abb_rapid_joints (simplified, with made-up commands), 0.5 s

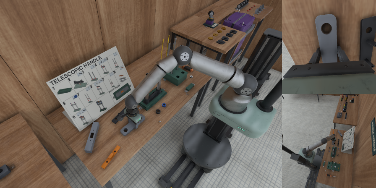R joints 60 64 32 79 -40 49 -14, 504 -401 693, 0 1 -100, -3 -100 -1, 51. Torso joints 447. Base. Camera 897 41 1633, -49 -46 -74, -69 72 0
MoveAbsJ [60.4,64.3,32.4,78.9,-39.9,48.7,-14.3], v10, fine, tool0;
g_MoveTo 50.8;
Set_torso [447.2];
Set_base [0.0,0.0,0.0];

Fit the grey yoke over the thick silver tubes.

MoveAbsJ [61.8,61.8,34.1,80.5,-39.8,50.2,-14.2], v20, fine, tool0;
g_MoveTo 38.9;
